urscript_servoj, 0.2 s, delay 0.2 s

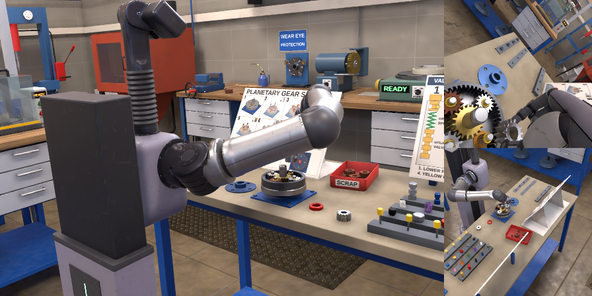R joints 129 60 61 100 -42 -69 -55, 454 -147 916, 1 -1 -100, 8 100 -1, 15, tips 13 19 104, 12 57 105, 6 38 53, -8 36 47. Torso joints 606. Base. Camera -599 -863 1268, 71 66 -24, 67 -74 -6
servoj([2.2577, 1.0449, 1.0578, 1.7420, -0.7270, -1.2109, -0.9640])
rq_move(206)
set_thumb([0.013, 0.019, 0.104])
set_index([0.012, 0.057, 0.105])
set_middle([0.006, 0.038, 0.053])
set_ring([-0.008, 0.036, 0.047])
set_torso([0.606])
set_base([0.000, 0.000, 0.0000])

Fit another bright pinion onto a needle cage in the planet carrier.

servoj([2.1911, 1.0602, 1.0868, 1.7449, -0.7288, -1.2357, -1.0474])
rq_move(253)
set_thumb([0.014, 0.034, 0.101])
set_index([0.015, 0.041, 0.101])
set_base([0.000, 0.000, -0.0002])
